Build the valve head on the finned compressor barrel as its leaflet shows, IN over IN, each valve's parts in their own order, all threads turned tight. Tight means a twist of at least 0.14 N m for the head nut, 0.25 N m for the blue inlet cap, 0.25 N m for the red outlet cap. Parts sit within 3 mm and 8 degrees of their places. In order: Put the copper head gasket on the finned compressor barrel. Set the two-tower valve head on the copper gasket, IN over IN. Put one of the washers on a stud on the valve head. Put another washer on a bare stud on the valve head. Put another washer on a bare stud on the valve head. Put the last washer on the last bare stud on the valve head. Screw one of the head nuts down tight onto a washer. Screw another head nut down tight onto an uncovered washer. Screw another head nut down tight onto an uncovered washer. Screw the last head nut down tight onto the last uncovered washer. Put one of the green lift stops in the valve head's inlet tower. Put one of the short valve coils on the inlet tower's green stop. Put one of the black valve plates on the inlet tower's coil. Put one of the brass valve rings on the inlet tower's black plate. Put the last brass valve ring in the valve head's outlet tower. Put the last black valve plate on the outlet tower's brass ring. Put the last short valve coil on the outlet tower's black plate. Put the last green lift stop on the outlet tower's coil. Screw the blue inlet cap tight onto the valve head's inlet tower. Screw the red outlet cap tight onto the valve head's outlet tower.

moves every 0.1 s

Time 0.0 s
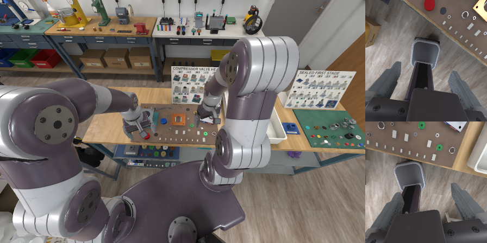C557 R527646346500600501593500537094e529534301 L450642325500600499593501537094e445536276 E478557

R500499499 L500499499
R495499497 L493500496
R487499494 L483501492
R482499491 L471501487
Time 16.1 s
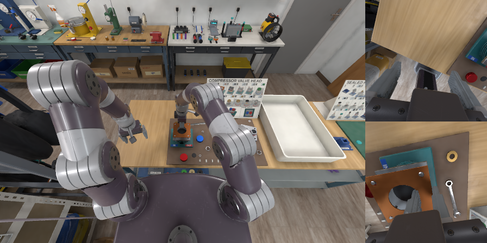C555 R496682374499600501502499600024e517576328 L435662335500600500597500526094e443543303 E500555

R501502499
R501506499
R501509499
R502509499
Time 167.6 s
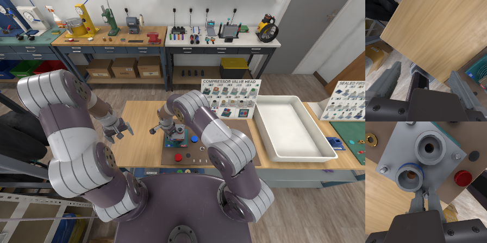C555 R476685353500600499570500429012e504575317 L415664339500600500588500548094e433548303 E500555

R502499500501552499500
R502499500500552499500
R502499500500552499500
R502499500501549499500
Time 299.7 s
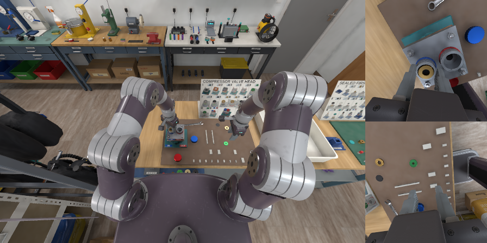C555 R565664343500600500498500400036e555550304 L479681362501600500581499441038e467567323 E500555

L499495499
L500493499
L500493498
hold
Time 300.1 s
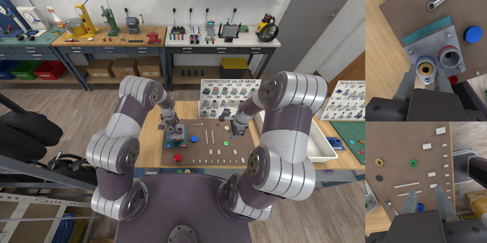C555 R565664343500600500498500400036e555550304 L479679362501600500581499441038e467565322 E500555

hold
hold
R502507508500500500504 L491492497500499500500
R506516517 L480485494500497500500
R509524526 L468485491500493500500
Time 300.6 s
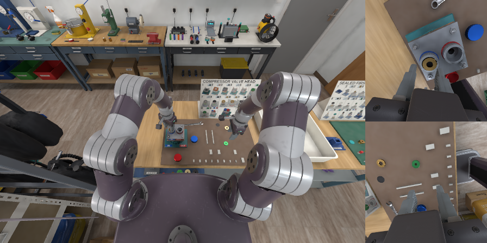C555 R567668347500600500498500400040e557553308 L475675361501600500582499443038e464562320 E500555

R511529533 L458488488500488500500
R511531536501501500500 L454490486500485501500
R512532537 L453491485500483501500
R513533537 L453491485499483500500
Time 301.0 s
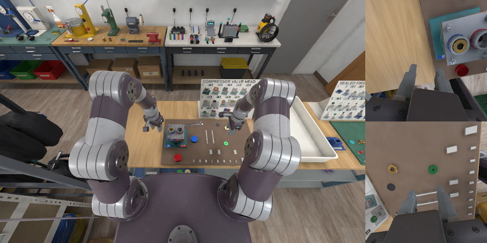C555 R572682362499600499497499400040e562569322 L456671356501600501592499462038e453556315 E500555

R513533537501501499500 L455492486499482500500
R513532537 L455492486500482501500
R512531536 L454492486500483501500
R511527531 L452491485499484501500
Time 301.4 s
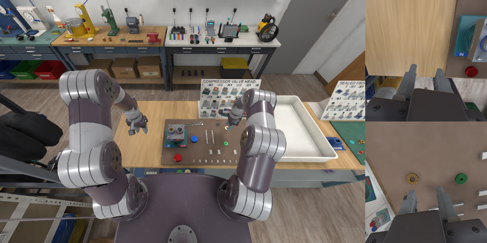C555 R578697379499600498496498400040e565589333 L436667350501600501599499487038e442552310 E500555

R508520523 L453492485499486501500
R504511512 L459493487500490501500
L469494489500494501500
L482496493
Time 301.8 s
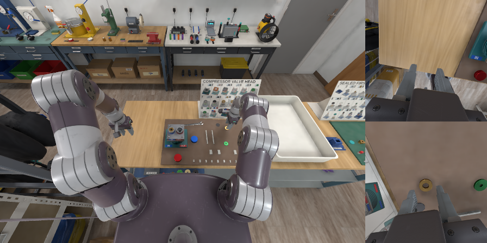C555 R580702385500600499496499400040e566598335 L419664345501600501600499503038e434550305 E500555

R501499500
hold
hold
hold
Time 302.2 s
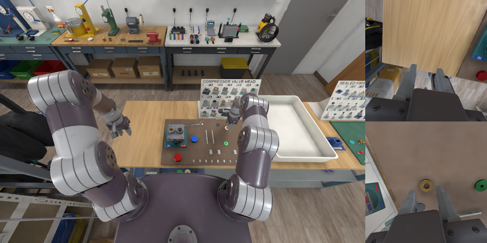C555 R580703385500600499496499400040e566598335 L418664345500600501600500503038e433550305 E500555

hold
R500498499
L500499498
hold
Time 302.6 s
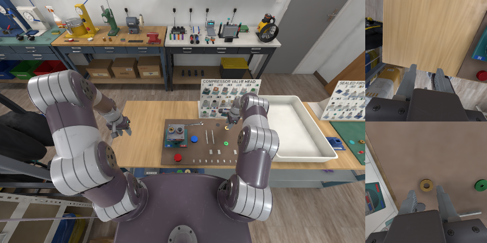C555 R580702385500600499496499400040e566598336 L418664344500600501600500503038e433550305 E500555

hold
R500507499
R500515498501501500500
R500516498
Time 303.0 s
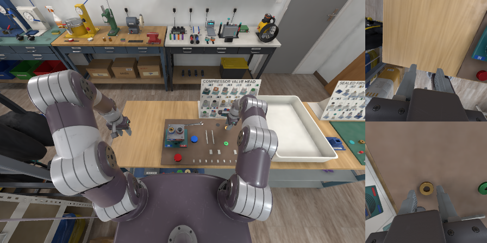C555 R580707385500600500495500400040e567601336 L418664344500600501600500503038e433550305 E500555

R500513498
R500510499
R500506499
R500502499
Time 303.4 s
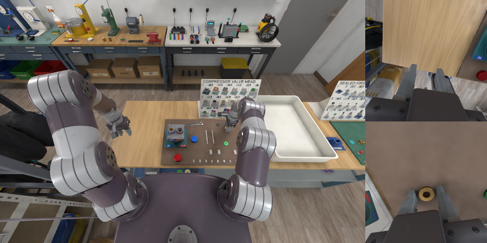C555 R580711385500600500495500400040e567605336 L418664344500600501600500503038e433550305 E500555

hold
hold
R500499499500500500487
hold
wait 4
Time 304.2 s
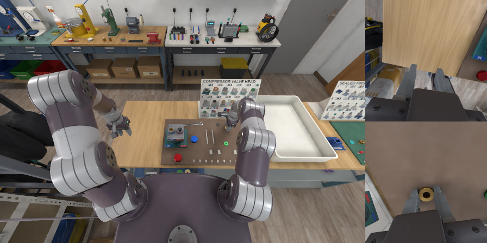C555 R580711385500600500495500400030e567605336 L418664344500600501600500503038e433550305 E500555

R493491497
R484483495500498500500
R473479492500494500500
R463479489500489500500
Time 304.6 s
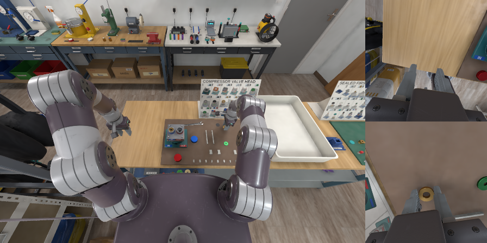C555 R573705383500600500499500400030e563597336 L418664344500600501600500503038e433550305 E500555

R456479488500485500500
R454480487500483500500 L500500499
R453480487499481501500
R454481487499480501500
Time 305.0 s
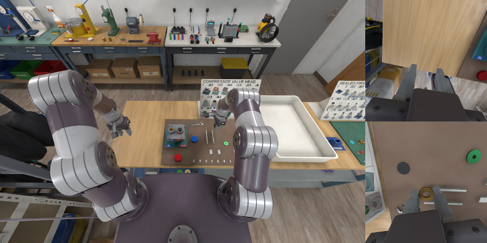C555 R554697378500600501525501403030e551585333 L418664345500600501600500503038e434550305 E500555

R454482487499479501500
R454481487499478501500
R453480487499478501500
R454481487500478501500
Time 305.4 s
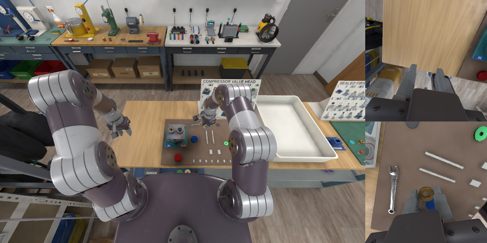C555 R536690374500600500551500414030e538576329 L418664345500600501600500503038e434550305 E500555

R453481487500478501500
R454481487499480500500
R454481488499481500500
R454482488499482501500
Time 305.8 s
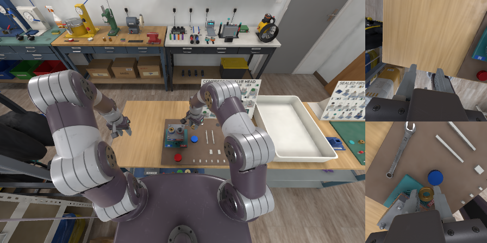C555 R512680368501600501578500437030e526570324 L418664345500600501600500503038e434550306 E500555

R456484488499485501500
R460487489500489501500
R470495491500494501500
R480501494
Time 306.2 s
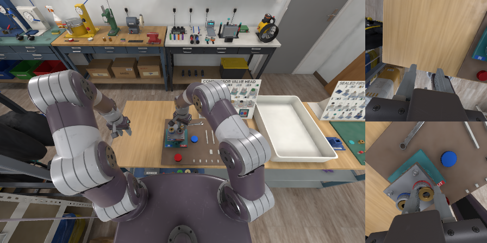C555 R495676364500600500588500452030e518568320 L418664345500600501600500503038e434550306 E500555

R491502497
hold
R501500499
hold
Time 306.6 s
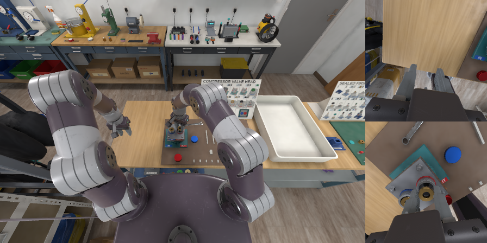C555 R493676363500600500588500452030e516569319 L418664345500600501600500503038e434550306 E500555

hold
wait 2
R502499499
hold
hold
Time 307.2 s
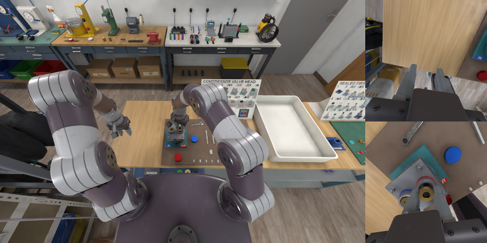C555 R493676363500600500588500452030e516569319 L418664345500600501600500503038e434550306 E500555

hold
R501503500
R501506500
R501506500500500499500
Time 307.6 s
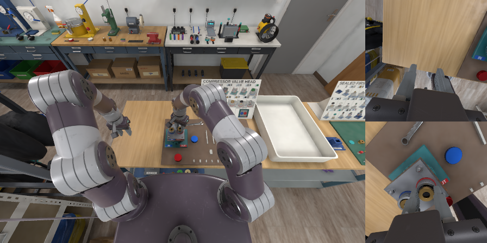C555 R493678363500600500588500452030e516571320 L418664345500600501600500503038e434550306 E500555

R501504500
R501503499
R501502498
hold
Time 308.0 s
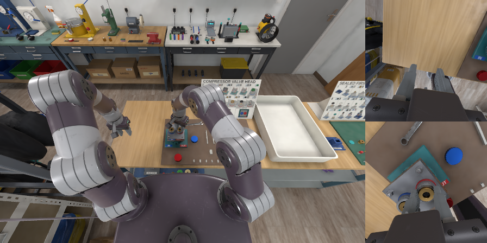C555 R493680363501600500588499452030e515572321 L418664345500600501600500503038e434550306 E500555

R501500499
hold
hold
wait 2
R501499499500500500507
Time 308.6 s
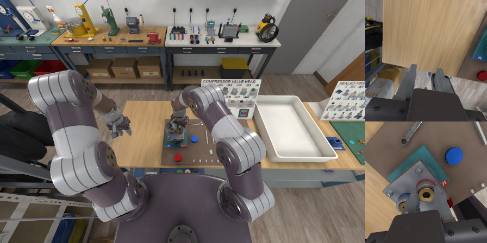C555 R493680363501600500588499452035e515572321 L418664345500600501600500503038e434550306 E500555

hold
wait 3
R501498499
R501495499
R501492499
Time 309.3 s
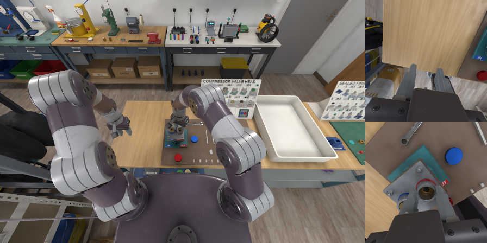C555 R493679363501600500588499452037e515571321 L418664345500600501600500503038e434550306 E500555

R501493499
hold
hold
hold
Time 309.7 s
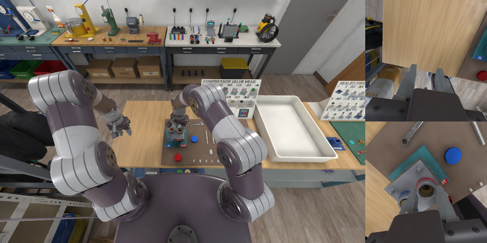C555 R493678363501600500588499452037e516571320 L418664345500600501600500503038e434550306 E500555

R508491502500500501503
R518486506500502501500
R531495511500505500500
R542508515500508500500
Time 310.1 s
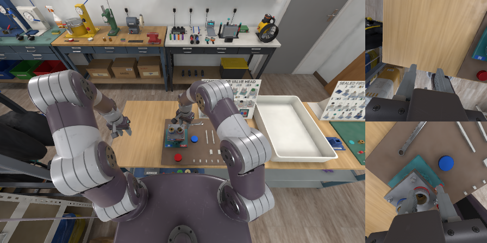C555 R503675368500600500585500447040e521568321 L418664345500600501600499503038e434550306 E500555

R547516518500512500500
R548520518500514499500
R548521518501514499500
R548521518501515499500
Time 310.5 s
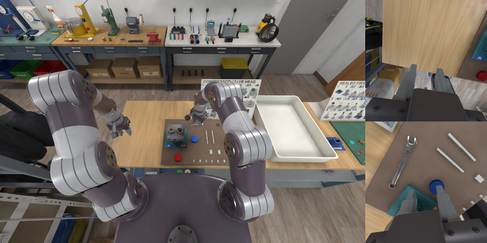C555 R524684376500600499572500431040e531575328 L418664345500600501600500503038e434550305 E500555

R548521518501515499500
R547521518501515500500
R548521518501515500500
R548521518501514499500
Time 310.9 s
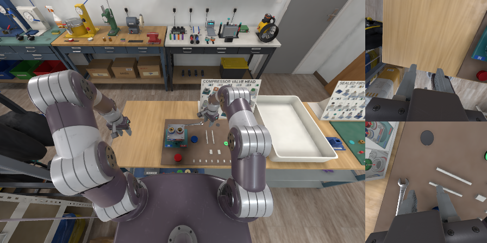C555 R544694384499600499555500416040e544585335 L418664344500600501600500503038e434550305 E500555

R546521518501512499500
R545520517501510499500
R538517514501507499500
R528513510501504499500
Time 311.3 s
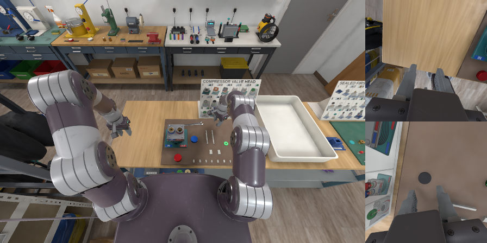C555 R562702391500600499543499410040e555599338 L418664344500600501600500503038e433550305 E500555

R515506505
R505501502
hold
hold
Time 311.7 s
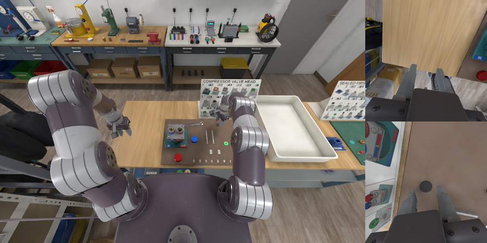C555 R565703392500600500542500409040e557602339 L418664344500600501600500503038e434550305 E500555

hold
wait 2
R499499499
hold
hold
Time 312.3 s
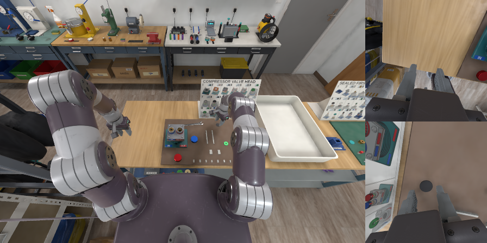C555 R565704392501600500542500409040e557602339 L418664344500600501600500503038e433550305 E500555

hold
R500508499500500501500
R500516499
R500516499
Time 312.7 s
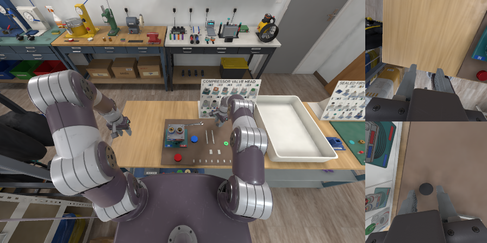C555 R564708392500600499542500409040e557606339 L418664344500600501600500503038e433550305 E500555

R500512499
R500509499
R500505499
R500502499
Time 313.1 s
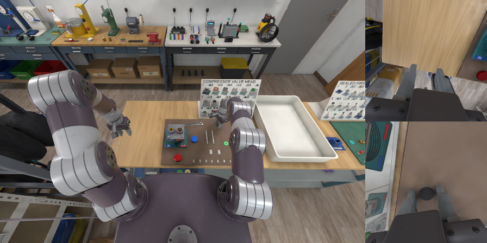C555 R565712393500600500542500409040e557610339 L418664344500600501600500503038e434550305 E500555

hold
hold
R500501499500500500486
hold
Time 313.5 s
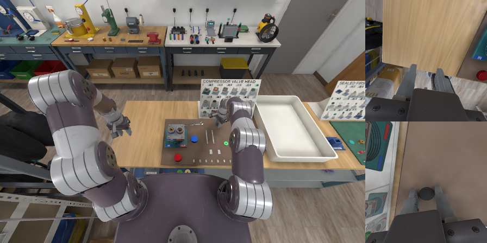C555 R565712393500600500542500409028e557610340 L418664345500600501600500503038e434550306 E500555

hold
hold
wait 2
R493492495500499500500
R484482492500497500500
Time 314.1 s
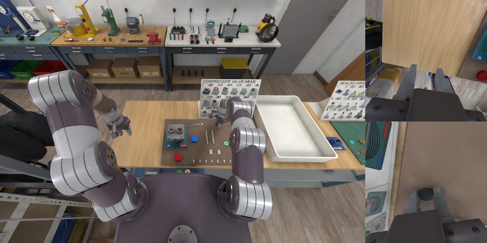C555 R563711392500600500543500410029e556608339 L418664345500600501600500503038e433550305 E500555

R473474488500493500500
R463472483499489500500
R457473481499485500500
R456474481500483501500
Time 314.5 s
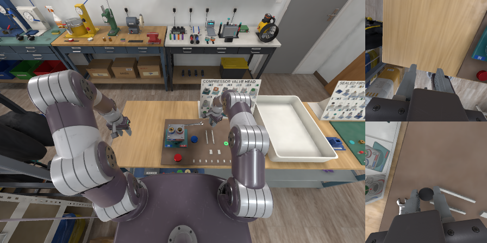C555 R548700386500600500557500418029e547592337 L418664344500600501600500503038e434550305 E500555

R457475481499482501500
R459477482499481500500
R459478482499481500500
R460478482499482501500
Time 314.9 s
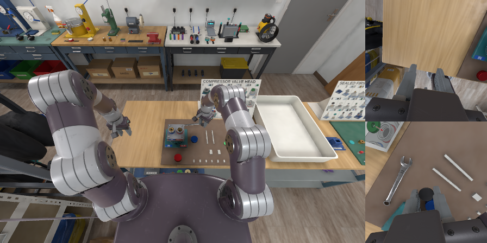C555 R532691379501600500575500434029e536580331 L418664344500600500600500503038e434550305 E500555

R460477482499481501500
R459476481499481501500
R457476481499482501500
R456477481499483500500
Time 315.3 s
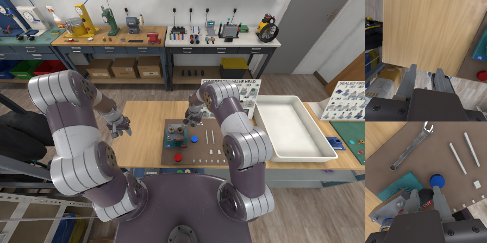C555 R511680371500600500592500460029e526572325 L418664345500600501600500503038e434550306 E500555

R455480481500485500500
R459487482500488501500
R472499487499493501500
R485509493499497501500
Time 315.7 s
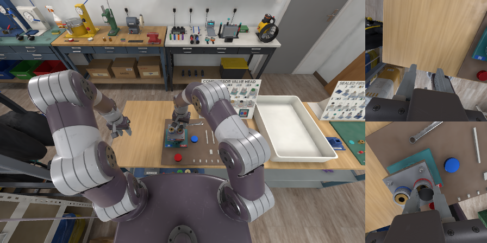C555 R495675364501600500597499477029e517569320 L418664345500600501600500503038e434550306 E500555

R494508496
hold
hold
hold
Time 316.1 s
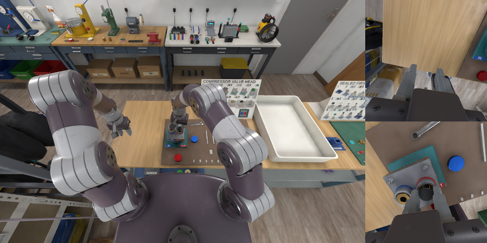C555 R493677363500600499598500478029e516570320 L418664345500600501600500503038e434550305 E500555

hold
hold
hold
R502499499
R502499499
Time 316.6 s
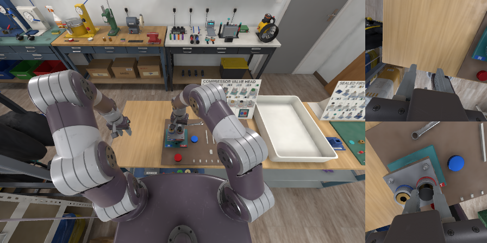C555 R493677363500600499598500478029e516570320 L418664345500600501600500503038e434550306 E500555

hold
hold
R501503499
R500507499501500500500
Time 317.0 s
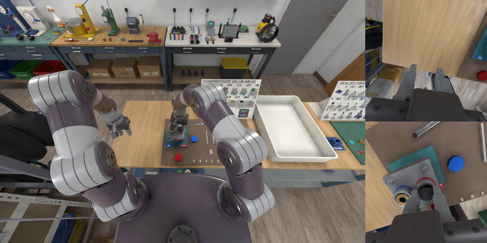C555 R493678363500600499598500478029e516571320 L418664345500600501600500503038e434550306 E500555

R500507499
R501504499
hold
hold
hold
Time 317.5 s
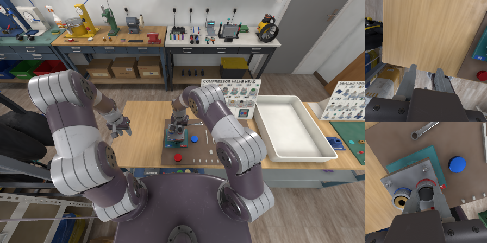C555 R493680363500600500598500478029e515572321 L418664345500600501600500503038e434550306 E500555

R501499499500500500507
hold
hold
R501498499
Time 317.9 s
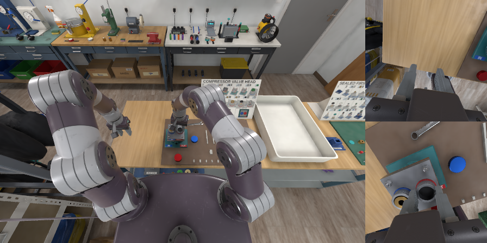C555 R493680363500600500598500478036e515572321 L418664345500600501600500503038e434550306 E500555

R501497499
R501495499
R501492499
R501493499
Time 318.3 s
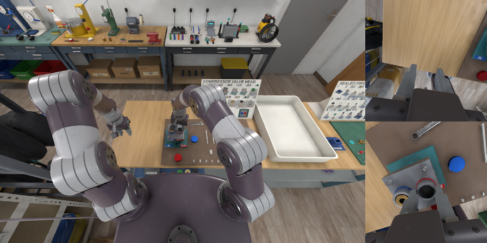C555 R493679363500600500598500478036e516571320 L418664345500600501600500503038e434550306 E500555

hold
hold
R511496497500500500503
R522493494500501500500
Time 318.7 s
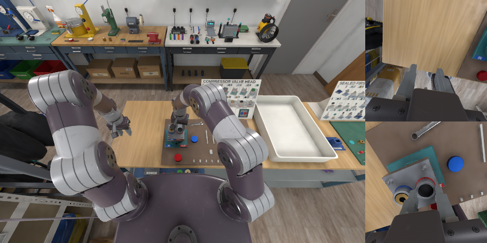C555 R495677363500600500598500478039e517569319 L418664345500600501600499503038e434550306 E500555

R535497491500505500500
R545503489500509500500
R551507488500512500500
R553509487500514499500
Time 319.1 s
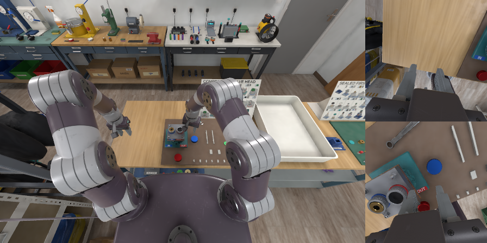C555 R512678359499600500594501467039e527565319 L418664345501600501600499503038e434550306 E500555

R553510487500516499500
R553510488500517499500
R552510488500518499500
R551510487500518499500
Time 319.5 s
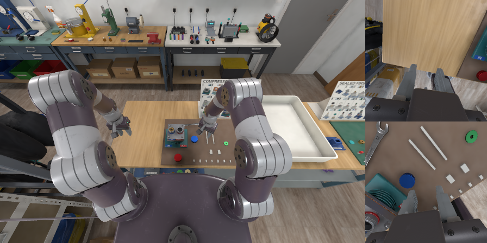C555 R535683354500600500583501444039e540565319 L418664345501600501600499503038e434550306 E500555

R550509488500519499500
R549509488500519499500
R549509488500518499500
R549509489500518499500
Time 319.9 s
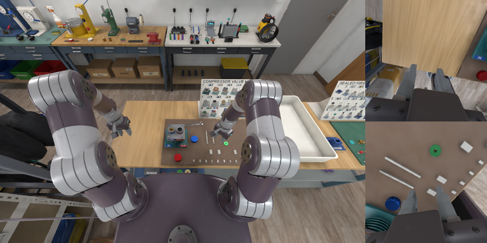C555 R554686350499600500566501425039e554566319 L418664345500600501600500503038e434550306 E500555

R549510489500518499500
R550510488499519499500
R551510488499519499500
R552510488500518499500
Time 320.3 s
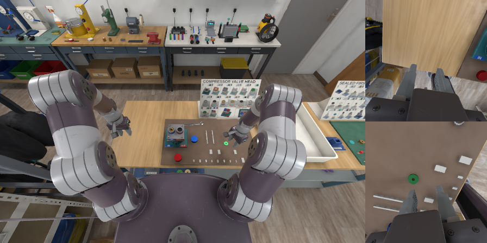C555 R579691345499600500540500408039e568570318 L418664345500600501600500503038e433550306 E500555

R553510488500516499500
R553510488500515499500
R551511489500514498500
R548513489500511498500
